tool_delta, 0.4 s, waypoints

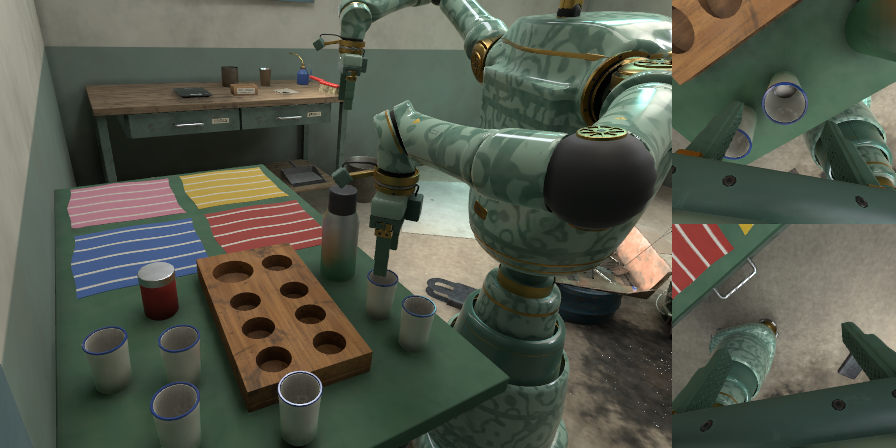R 39 235 1205, -5 100 -1, -11 0 99, 110. L 107 372 627, 1 100 0, 31 0 95, 79. Base. Camera 1297, 3 45 89, 100 -6 0

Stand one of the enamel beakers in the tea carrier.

R500500500 L503501571
